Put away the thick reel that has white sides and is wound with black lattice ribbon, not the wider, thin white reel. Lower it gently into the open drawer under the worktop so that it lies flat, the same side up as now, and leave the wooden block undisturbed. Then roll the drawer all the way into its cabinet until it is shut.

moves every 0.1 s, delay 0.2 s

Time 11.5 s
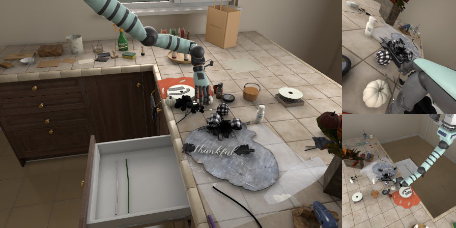C536 R542669532500600500518500402096t515488623i526605624m505606625r484606622l460602603e470596559

hold
R501499500499499499500
R504496500497497497500
R506492500495494494500
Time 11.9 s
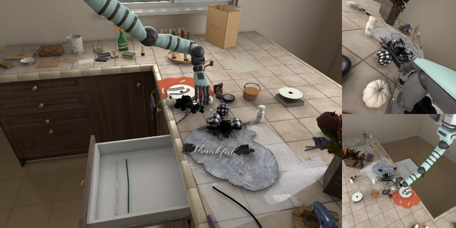C536 R543668532501600499519499402096t515488623i526605624m505606625r484606622l460602603e469596559

R509487500493492492500
R511479500492490489500
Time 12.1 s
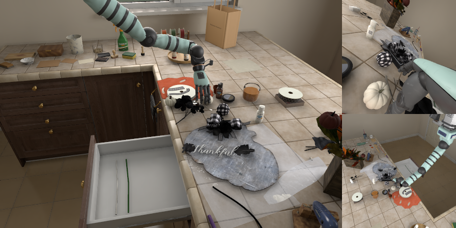C536 R544667532503600497521496402096t515488623i526605624m505606625r484606622l460602603e469597559

R515468501493490487500
R518463500496489487500
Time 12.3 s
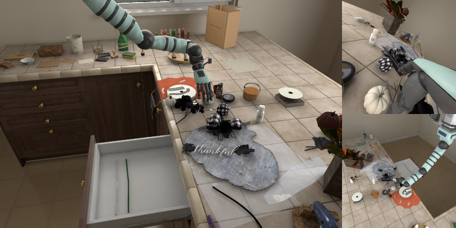C536 R547662532513599491529487405096t515488623i526605624m505606625r484606622l460602603e463602559

R525460501498486488500
R526465501500484492500
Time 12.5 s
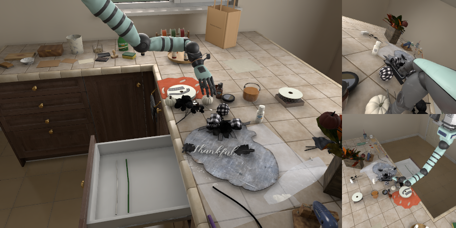C536 R550656532521597488533482408096t515488623i526605624m505606625r484606622l460602603e460604558

R526471502502483495500
R524478502502482498500
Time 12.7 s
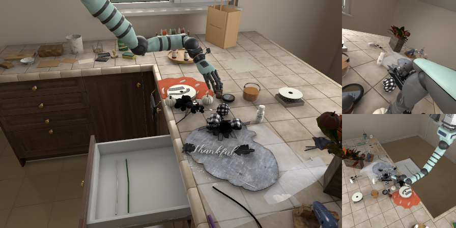C536 R558646532531595492545478413096t515488623i526605624m505606625r484606622l460602603e457607555

R522483503502481500500
R520486504502481502500
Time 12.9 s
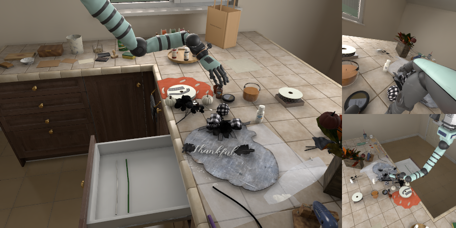C536 R563641533533594497556479420096t515488623i526605624m505606625r484606622l460602603e457608553

R517490504501482503500
R516492504500482504500
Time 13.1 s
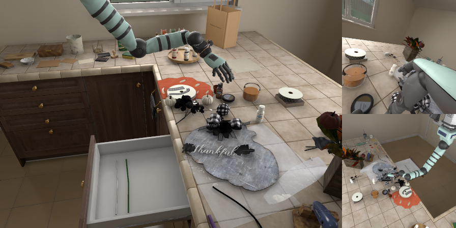C536 R567638534531595503567480429096t515488623i526605624m505606625r484606622l460602603e457608550

R514493504500482505500
R512493505499482505500
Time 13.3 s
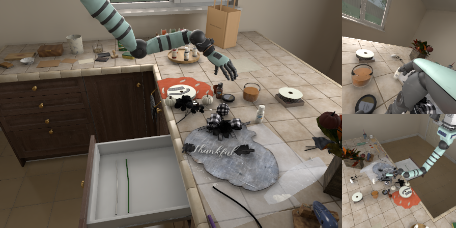C536 R571636535527596507577482439096t515488623i526605624m505606625r484606622l460602603e458608547

R509493505498483506500
R508493505497483506500
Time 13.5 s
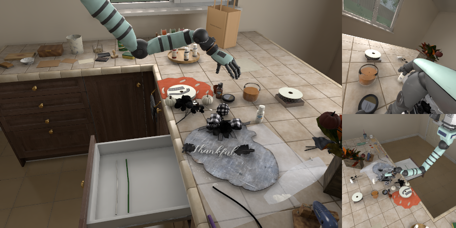C536 R573634536522597509585485450096t515488623i526605624m505606625r484606622l460602603e460607545

R507493504497483506500
R505494504496483507500
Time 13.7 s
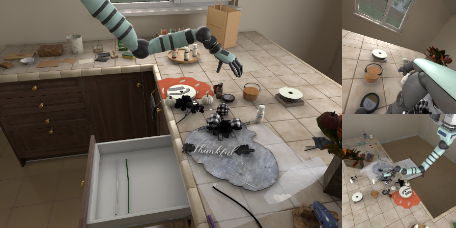C536 R575632537517598509592488462096t515488623i526605624m505606625r484606622l460602603e462605543

R504493505495483506500
R503493505495484506500
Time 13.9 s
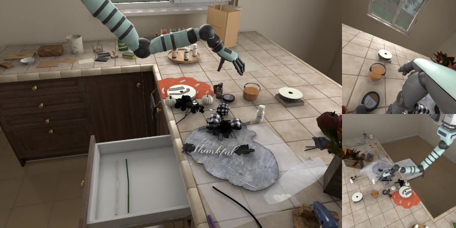C536 R576631538510599508596492474096t515488623i526605624m505606625r484606622l460602603e465604541

R502494504496486506500
R502494503497489504500
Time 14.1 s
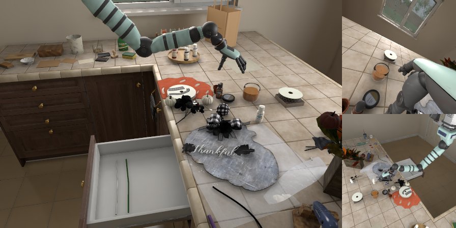C536 R576630539505600504599496487096t515488623i526605624m505606625r484606622l460602603e467602539

R500496502497493502500
R499499502498496502500
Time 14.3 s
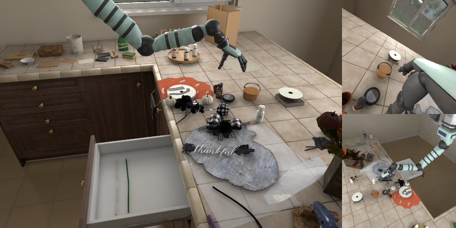C536 R577628539501600502600499496096t515488623i526605624m505606625r484606622l460602603e469600537

hold
hold
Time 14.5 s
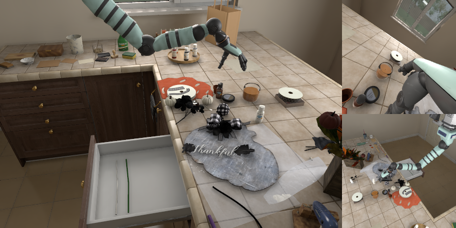C536 R577628540501600500600499498096t515488623i526605624m505606625r484606622l460602603e469599537

hold
hold
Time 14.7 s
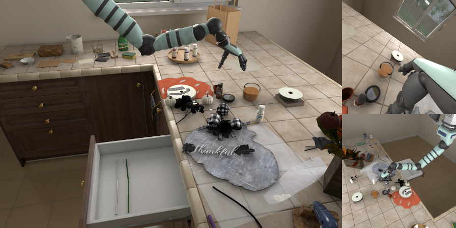C536 R577628540500600500600500499096t515488623i526605624m505606625r484606622l460602603e470599537

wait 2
Rt500496499i501506498m500502499r500501500
Rt500487494i502515491m500511494r499506497l499503498
Rt500480488i503522484m500515490r499511493l498507495
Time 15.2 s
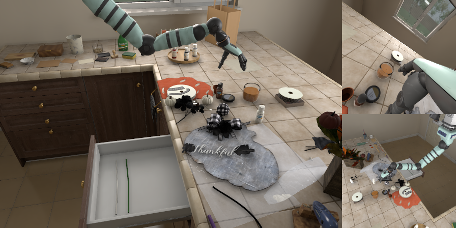C536 R577628540500600500600500499096t515487623i526607624m505607625r484607622l460602603e470599537

Rt500480486i502518486m500521484r498518487l497515488
Rt500487489i502513488m500514488r498518486l495521480
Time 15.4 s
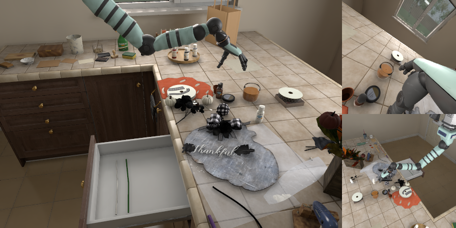C536 R577628540500600500600500499096t515476617i527619617m505616620r483612619l460604602e470599537

Rm500511490
Rr499508492
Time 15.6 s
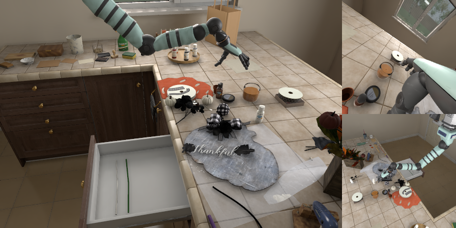C536 R577628540500600500600500499096t515465609i529629608m505628610r482625609l457616593e470599537

Rl499503496
hold
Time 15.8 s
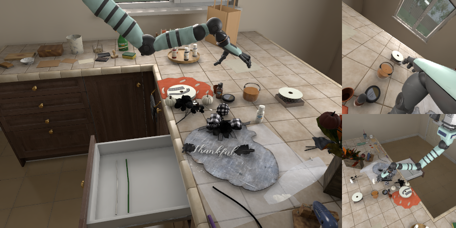C536 R577628540500600500600500499096t515464607i529632605m505632606r481630604l455624583e470599537

Rr500501499 B503505502
B509513505
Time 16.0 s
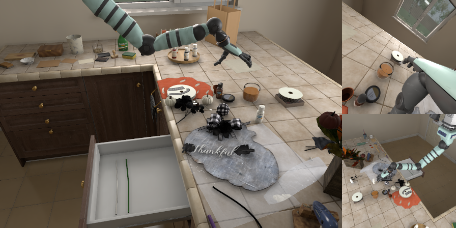C536 R577628540500600500600500499096t515464607i529632605m505633605r481632602l455625582e470599537

B515523508
R501499499 B520531511
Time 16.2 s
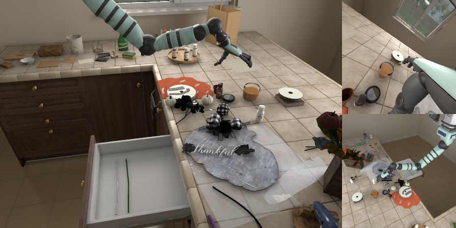C536 R579628540500600500600500500096t515464607i529632605m505633605r481633601l455625582e473599536

B525538514
B529544516
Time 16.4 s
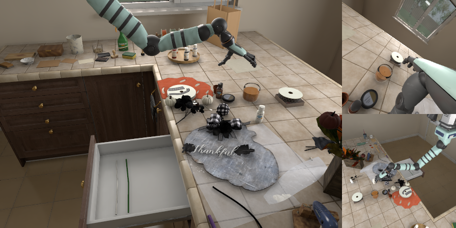C536 R586628540500600500600500501096t515464607i529632605m505633605r481633601l455625582e480599534

B532549518
B534552520
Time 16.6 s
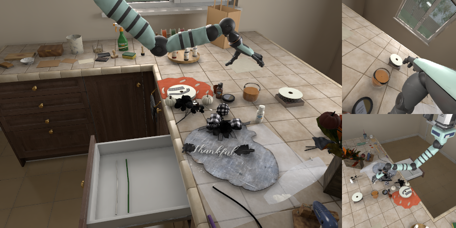C536 R597628539500600500600500504096t515464607i529632605m505633605r481633601l455625582e490599532

B536555520
B536556520
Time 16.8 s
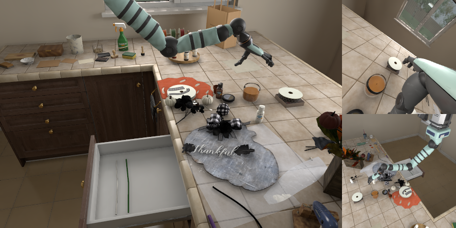C536 R609628540500600500600500507096t515464607i529632605m505633605r481633601l455625582e503599529

B536555520
B534552520
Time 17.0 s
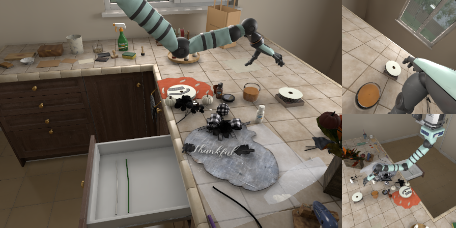C536 R623628540500600500600500510096t515464607i529632605m505633605r481633601l455625582e517599526

B532549518
B529544516
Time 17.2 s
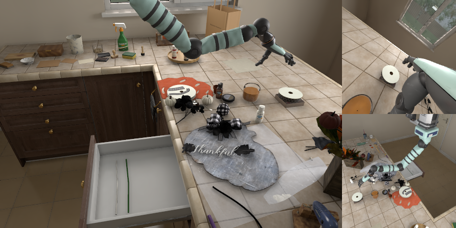C536 R636628542500600500599500513096t515464607i529632605m505633605r481633601l455625582e530599524

B525538514
B521531512
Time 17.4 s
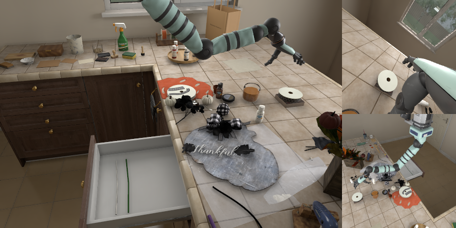C536 R647628543500600500599500515096t515464607i529632605m505633605r481633601l455625582e542599523

B516523509
B510515506
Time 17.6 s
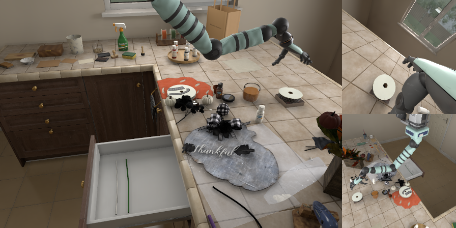C536 R655628544500600500598500517096t515464607i529632605m505633605r481633601l455625582e550599522

hold
hold
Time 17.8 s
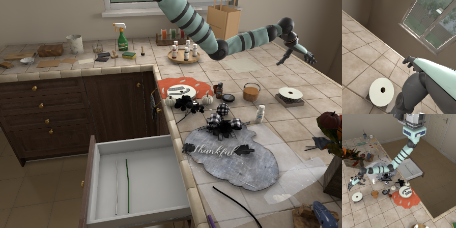C536 R659628545500600500598500518096t515464607i529632605m505633605r481633601l455625582e554599522

hold
hold
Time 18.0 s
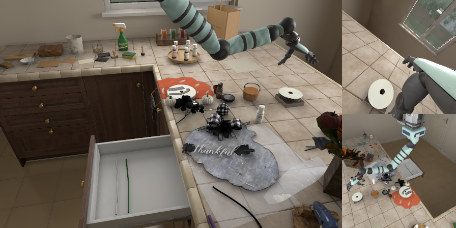C536 R658628545500600500598500518096t515464607i529632605m505633605r481633601l455625582e555599522

hold
hold
R500503500e500503500
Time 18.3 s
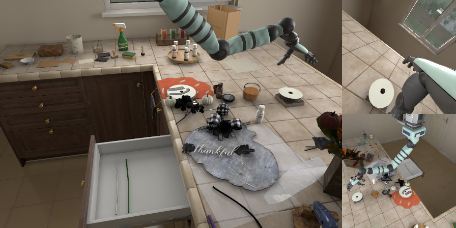C536 R658628545500600500598500518096t515464607i529632605m505633605r481633601l455625582e554599522

R500510500e500510500
R500517500e500517500
R500523500e500521500
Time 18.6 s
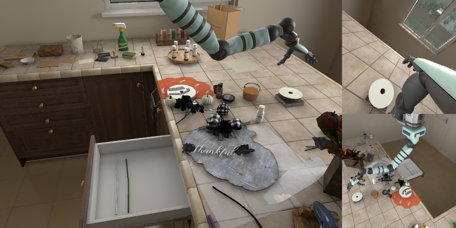C536 R659629545500600500598500518096t515464607i529632605m505633605r481633601l455625582e554601522

R500527500e499522500
R499524500e499521500
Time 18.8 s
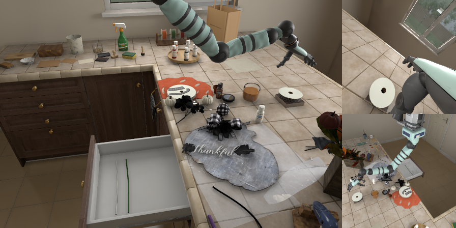C536 R658632545500600500598500518096t515464607i529632605m505633605r481633601l455625582e554603522

R500520500e500520500
R500519500e500520500
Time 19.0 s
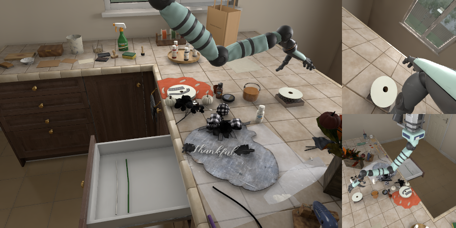C536 R658640545500600500598500518096t515464607i529632605m505633605r481633601l455625582e554610522

R500520500e500520500
R500520500e500520500
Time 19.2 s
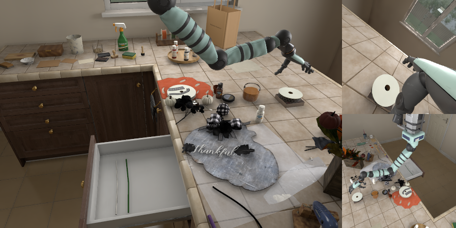C536 R659644545500600500598500518096t515464607i529632605m505633605r481633601l455625582e554614522

R500520500e500520500
R500519500e500520500
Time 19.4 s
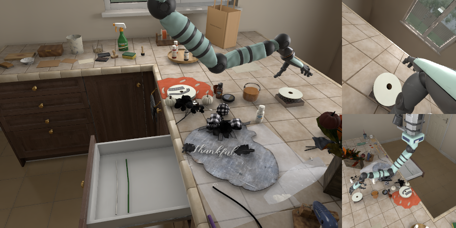C536 R658647545500600500598500518096t515464607i529632605m505633605r481633601l455625582e554617522

R500519500e500520500
R500516500e501519500
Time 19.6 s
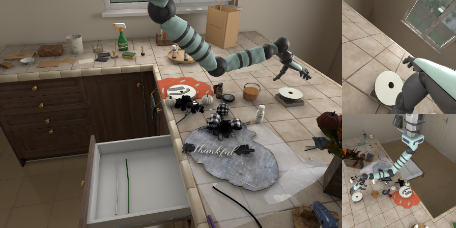C536 R658653545500600500598500518096t515464607i529632605m505633605r481633601l455625582e554623522

R500511500e501516500
hold
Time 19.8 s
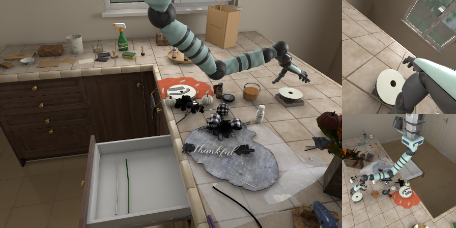C536 R659656545500600500598500518096t515464607i529632605m505633605r481633601l455625582e554626522

hold
hold
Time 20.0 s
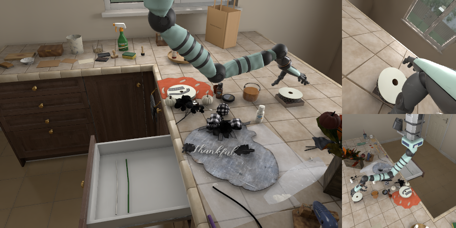C536 R658659545500600500598500518096t515464607i529632605m505633605r481633601l455625582e554630522

hold
hold
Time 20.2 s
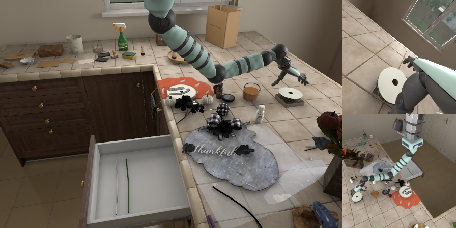C536 R659659545500600500598500518096t515464607i529632605m505633605r481633601l455625582e554629522

R505504500
R511509501
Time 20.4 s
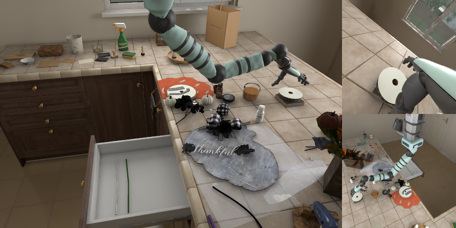C536 R659659545500600500598500518096t515464607i529632605m505633605r481633601l455625582e554629522

R515515501
R516520501
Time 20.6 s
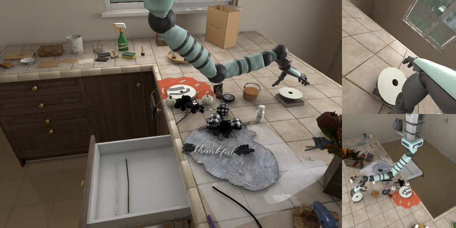C536 R661660545500600500598500518096t515464607i529632605m505633605r481633601l455625582e556628522

R513522500
R508521500500501499500
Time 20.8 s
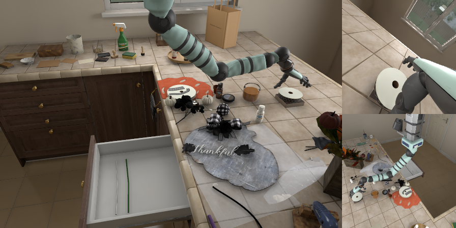C536 R664665545499600500598501518096t515464607i529632605m505633605r481633601l455625582e558625522

R504518500
R501514501
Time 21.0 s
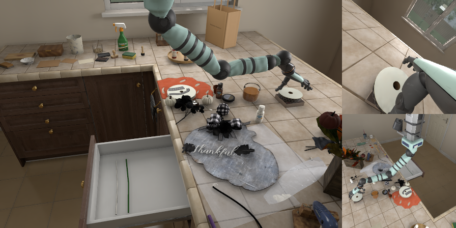C536 R666669545500600500598500518096t515464607i529632605m505633605r481633601l455625582e559624522

R501508500
hold
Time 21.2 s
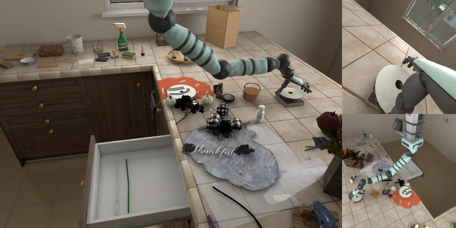C536 R667673545500600500598500518096t515464607i529632605m505633605r481633601l455625582e559624522

hold
Rt500502501i500498502m500499502r500499502l500498503
